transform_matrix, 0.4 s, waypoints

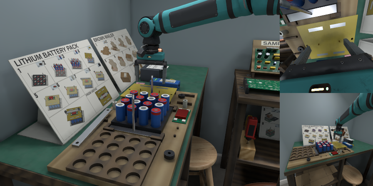R 658 -126 904, 0 1 -100, 98 17 0, 108. Camera 289 711 1217, 42 -83 -38, -90 -45 -1
matrix: -0.173 0.985 -0.002 0.658 0.985 0.173 0.009 -0.126 0.009 0.000 -1.000 0.904; gripper: 0.108

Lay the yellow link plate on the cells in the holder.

matrix: -0.111 0.994 -0.001 0.667 0.994 0.111 0.002 -0.142 0.003 -0.001 -1.000 0.891
